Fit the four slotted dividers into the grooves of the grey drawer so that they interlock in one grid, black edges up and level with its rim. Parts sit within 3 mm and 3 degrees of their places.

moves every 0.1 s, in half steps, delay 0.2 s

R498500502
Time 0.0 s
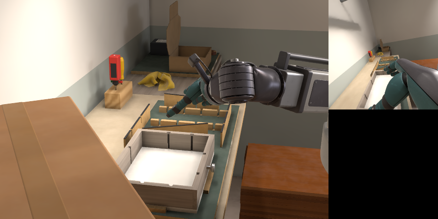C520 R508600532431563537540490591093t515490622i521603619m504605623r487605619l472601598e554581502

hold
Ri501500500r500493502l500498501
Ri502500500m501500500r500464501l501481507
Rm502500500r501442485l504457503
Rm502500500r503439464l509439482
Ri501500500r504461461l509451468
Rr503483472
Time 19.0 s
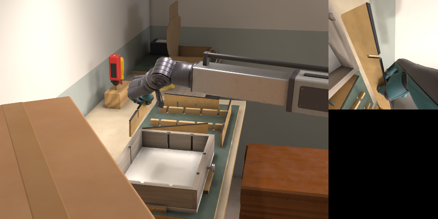C520 R484641645522568570403505525001t516539623i522555621m504554621r491531578l482532571e522603596

R516500393494500497500
R515500397494500497500
R515500395494500497500
R515502397494500497500
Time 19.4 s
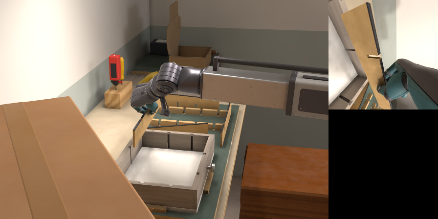C520 R487641622522570568403507524001t516539623i522555621m504554621r491531578l482532571e527602577

R514510401494500499500
R513520409494500499500
R508528437494500497500
R504532464
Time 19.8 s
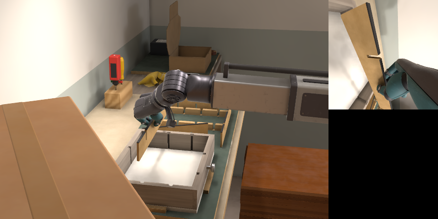C520 R491643600522572566403509523001t516539623i522555621m504554621r491531578l482532571e531602559

R501522484
hold
hold
hold
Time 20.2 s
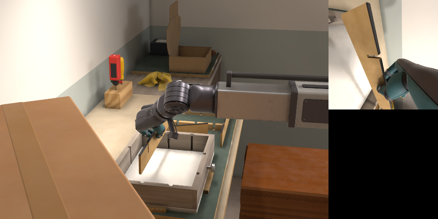C520 R492648592523573564403510523001t516539623i522555621m504554621r491531578l482532571e532606551

hold
hold
hold
R500500502
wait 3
R500506500
R502512500500498498500
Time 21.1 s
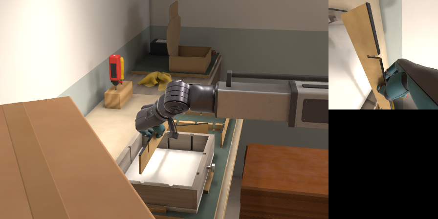C520 R492648592523573564403510523001t516539623i522555621m504554621r491531578l482532571e532606551

R502514500
R502514500498500500500
R500516500
R500516502
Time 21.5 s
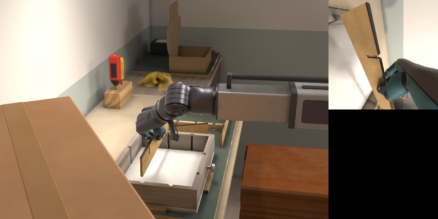C520 R492650592523573564403511522001t516539623i522555621m504554621r491531578l482532571e533607552

R500514502
R500514500
R500516500
R498516500
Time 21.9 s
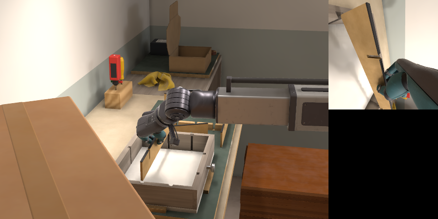C520 R493654592523573564403511522001t516539623i522555621m504554621r491531578l482532571e533611552

hold
R500502500
hold
hold
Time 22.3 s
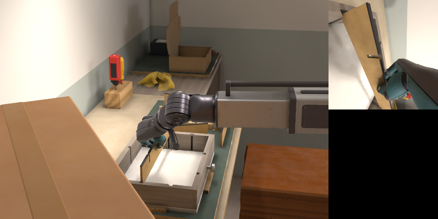C520 R492656592523573564403511522001t516539623i522555621m504554621r491531578l482532571e533612552

R498500502
hold
hold
R500500500
